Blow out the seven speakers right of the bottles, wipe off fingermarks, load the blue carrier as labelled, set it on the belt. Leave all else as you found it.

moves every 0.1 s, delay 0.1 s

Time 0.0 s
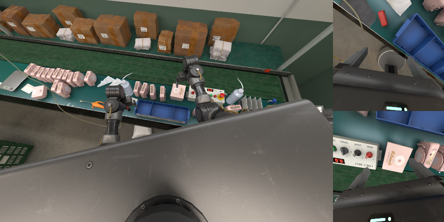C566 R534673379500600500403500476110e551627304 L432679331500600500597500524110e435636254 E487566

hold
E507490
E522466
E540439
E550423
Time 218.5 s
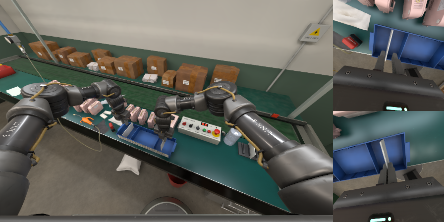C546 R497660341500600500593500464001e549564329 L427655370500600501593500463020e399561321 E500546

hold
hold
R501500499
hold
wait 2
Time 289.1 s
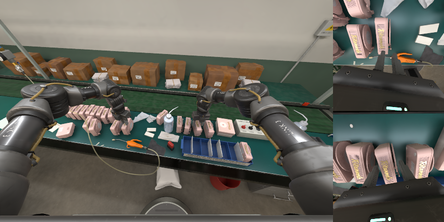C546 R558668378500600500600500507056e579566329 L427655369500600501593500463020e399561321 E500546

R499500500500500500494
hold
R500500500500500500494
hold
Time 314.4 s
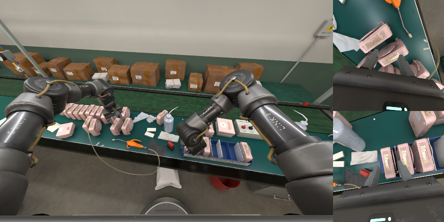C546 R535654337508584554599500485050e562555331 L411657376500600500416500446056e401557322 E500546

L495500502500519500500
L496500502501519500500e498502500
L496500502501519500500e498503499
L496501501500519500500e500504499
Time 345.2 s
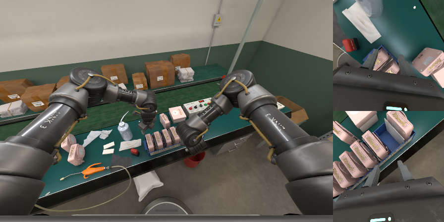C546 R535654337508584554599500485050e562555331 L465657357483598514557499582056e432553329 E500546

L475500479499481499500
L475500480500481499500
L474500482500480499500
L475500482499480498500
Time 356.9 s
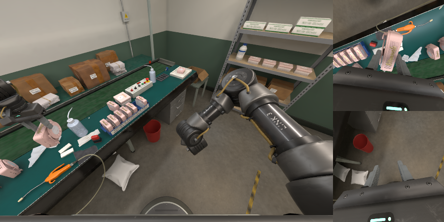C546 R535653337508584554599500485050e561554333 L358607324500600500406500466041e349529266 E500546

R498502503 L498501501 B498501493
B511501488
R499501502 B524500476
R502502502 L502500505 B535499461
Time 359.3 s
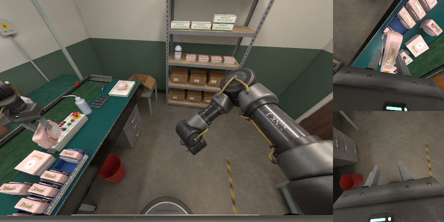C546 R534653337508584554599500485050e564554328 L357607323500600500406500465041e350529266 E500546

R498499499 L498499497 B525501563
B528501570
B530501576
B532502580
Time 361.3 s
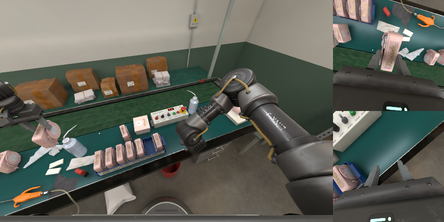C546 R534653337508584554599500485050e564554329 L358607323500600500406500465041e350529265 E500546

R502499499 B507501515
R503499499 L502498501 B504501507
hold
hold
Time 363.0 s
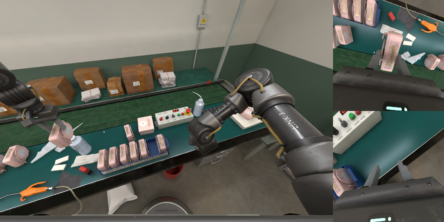C546 R547653337508584554599500485050e576553330 L374611326500600500406500466041e352528271 E500546

L558515505
L559515506500501499500
R500500500 L560515506
L560514506e534497541
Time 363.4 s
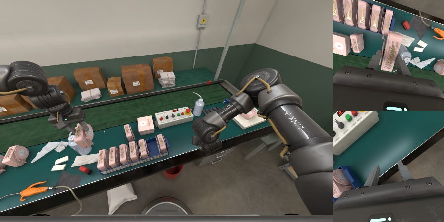C546 R550653337508584554599500485050e580553330 L397617328500600500406500467041e360526285 E500546

L560514505e538498541
L559514506e540501540
L558515506500501500500e543504539
L557515506
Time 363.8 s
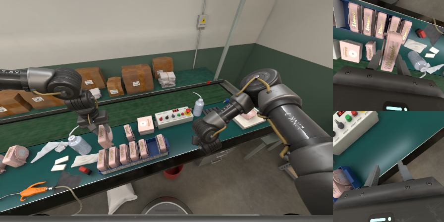C546 R550653337508584554599500485050e580553330 L421624331500600500406500467041e375526302 E500546

L558514506
L559514505
L558514506
L559514505500501499500e555512524
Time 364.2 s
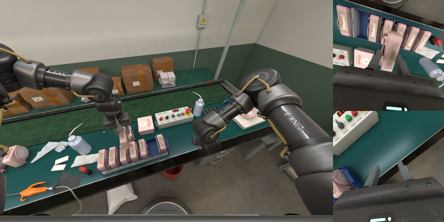C546 R550653337508584554599500485050e580553329 L445630333499600500405499468041e395530317 E500546

L558514505e557512520
L554514505e552512515
L548514505
L533513504
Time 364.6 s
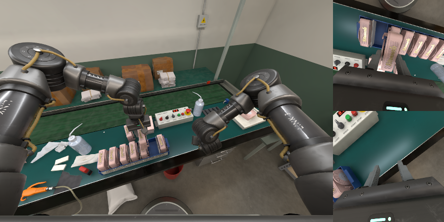C546 R550653337508584554599500485050e580553330 L468636336500600499405500469041e417535326 E500546

L518511502
L507506500
hold
hold
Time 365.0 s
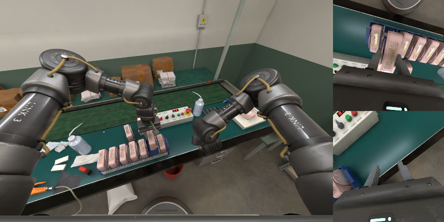C546 R550653337508584554599500485050e580553330 L478641337500600500405500469041e426539328 E500546

hold
hold
L500505499
L499513499
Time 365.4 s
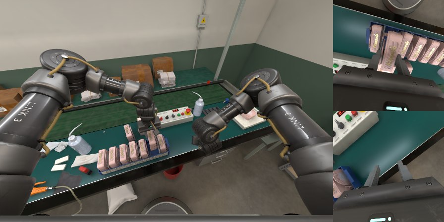C546 R550653337508584554599500485050e580553330 L478640337500600500405500469041e426539328 E500546

L499524499
L500531499
L500536500
L500536500
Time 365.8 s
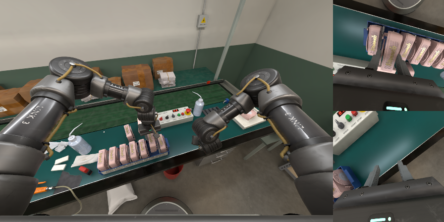C546 R550653337508584554599500485050e580553330 L478649337500600499405500469041e427546329 E500546

L500529500e507519501
L500520500e507513501
L500514499
L500510499
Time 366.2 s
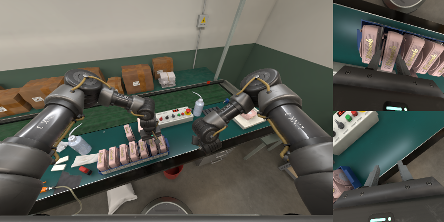C546 R550653337508584554599500485050e580553329 L478661337500600500405500469041e430555329 E500546

L500505500
L500502500500500500510
L500502500501500501509
hold
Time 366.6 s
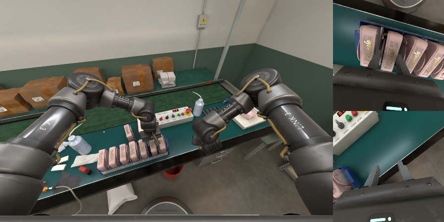C546 R550653337508584554599500485050e580553330 L478664337500600499405500469041e430557329 E500546

hold
hold
hold
hold
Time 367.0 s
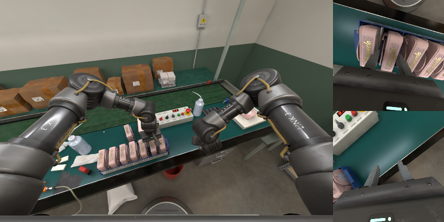C546 R550653337508584554599500485050e580553329 L478664337500600500405500469050e430557329 E500546

hold
L499500500
hold
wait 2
R497498500499502501536 L500493499
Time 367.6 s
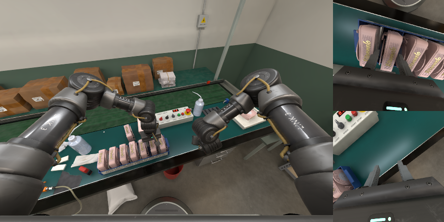C546 R550653337508584554599500485050e580553330 L477664337499600500405500469050e430557329 E500546

R494496501498504502500 L499486499
R489493501497507504500 L495477499500499499500
R484491502496511505500 L490473496500496499536
R479488502495514507500 L482475493500490499500
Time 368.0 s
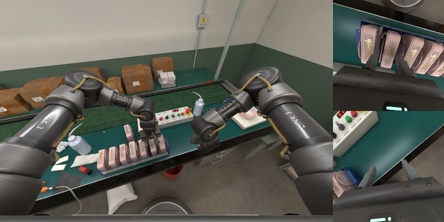C546 R547651338508585551598502480079e579551330 L477660336500600500405500468050e428553329 E500546

R476487502494515508500 L473482490500485499500
R476486503493516508500e492483500 L467486489501481499500
R476487503493516508500e491485500 L465488488501480499500
R476486503493516508500e492488500 L465488488501480499500
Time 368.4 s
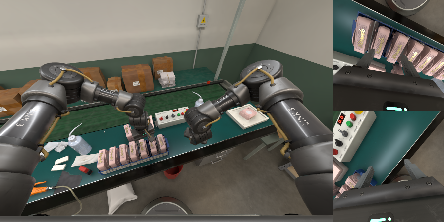C546 R539647339509590542591510460086e575546330 L467651333501600501413502451081e416548327 E500546

R476487503493515508500e495489499 L464489487501481498500
R476486503494515509500 L465488487501481498500
R475487503494516509500 L464489487501481499500e461491483
R475485503493516508500 L465487488501480499500e464488482
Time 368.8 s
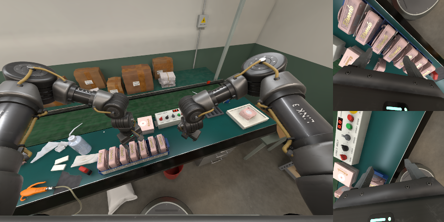C546 R529641340507595531578515440086e572541330 L453646328503600504430505429086e399544321 E500546

R476487503493516508500 L465488488500480499500e464489480
R476486503494516508500 L465488488500480499500
R475486503494515508500 L465489488501481499500
R474486504493516508500 L464488487501481499500
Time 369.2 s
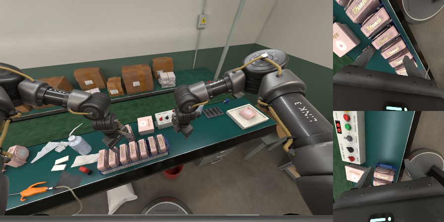C546 R519636341502598521561516422086e570539330 L439642323504600506452507412086e384541313 E500546

R475486503493516508500 L464488487501481498500
R477487503494514508500 L464488488501481498500
R480488503495513507500 L464488488501480499500
R486492502497509505500 L465488488501480499500
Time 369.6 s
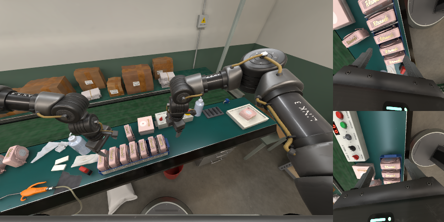C546 R509630342495599512541514410086e568538330 L424637317504600509478509403086e369539300 E500546

R491495501498506503500 L465488488501481499500e472495462
R496498501499503502500 L464488487501481499500
L464488488501481499500
L467489488501482499500
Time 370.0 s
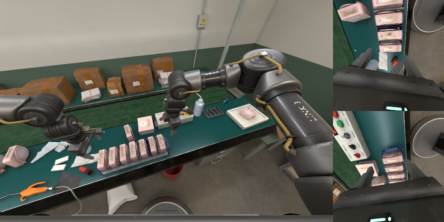C546 R504628343491599510531512406086e567538330 L409632312503599511505511401086e356538284 E500546

R500500499 L471491490501484499500
L478493492500488499500
L486495495500492500500
L494497498500496500500
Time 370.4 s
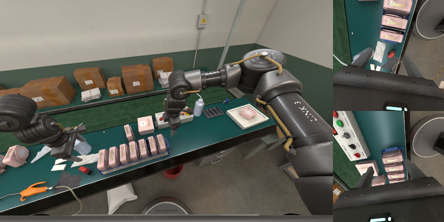C546 R504628343491599510531512406086e568539330 L398628308503599513527512405086e348540268 E500546

L499499500
hold
hold
hold
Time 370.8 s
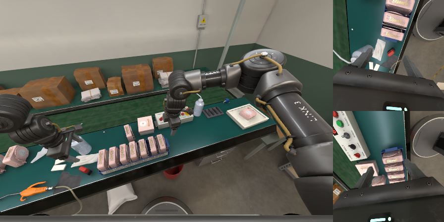C546 R504628343491599510531512406086e567539330 L396627308502599513531512406086e347541266 E500546

R500501500 L500502500
R500506500e500505500 L500507500e501504501
R500514500e500512500 L500513500e501512501
R501521500e500519500 L500520500e501518501
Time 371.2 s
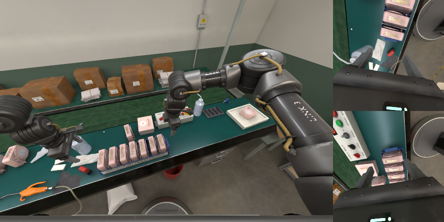C546 R504628343490599510531512406086e567538330 L396628308502599513531512406086e347540266 E500546

R500524500e500523500 L500524500e500522501
R500523500e500523500 L500523501e500522501
R500521500e500521500 L500521500e500522500
R501520500e500521500 L500520500e501520500
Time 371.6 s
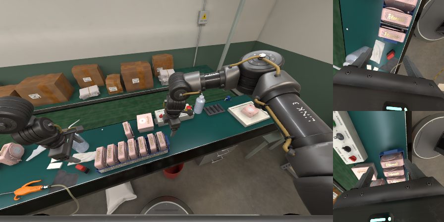C546 R504629343491599510531512406086e567539330 L396629308502599513531512406086e347540266 E500546

R501523500e500523500 L501522499e500522500
R500522500e500522500 L501521500e500522501
R500519500e500519500 L500519500e500520500
R500518500e500518500 L500518500e500518500
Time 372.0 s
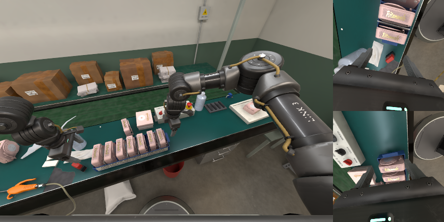C546 R504630343491599510531512406086e567539330 L396629308502599513531512406086e347540267 E500546

R500518499e500518500 L500518499e500518500
R500516500e500517500 L500516500e500517500
R500515500e500516500 L500516500e501517500
R500518500e500518500 L500518500e500518500
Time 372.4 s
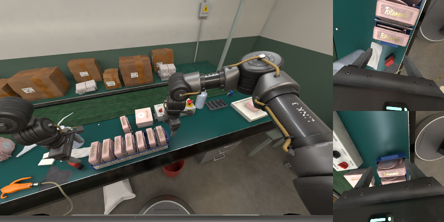C546 R504630343491599510531512406086e567539330 L396630308502599513531512406086e347540267 E500546

R500517500e500517500 L500517500e500517500
R500514500e500514499 L500513500e500515500
R501508500e501510499 L500508500e500512499
R501503499 Le501506499
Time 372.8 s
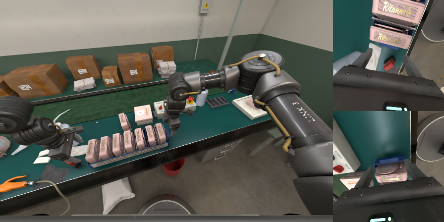C546 R504629343491599510531512406086e567539330 L396629308502599513531512406086e347540266 E500546

L501500500
hold
hold
hold
R499505501 L500505501
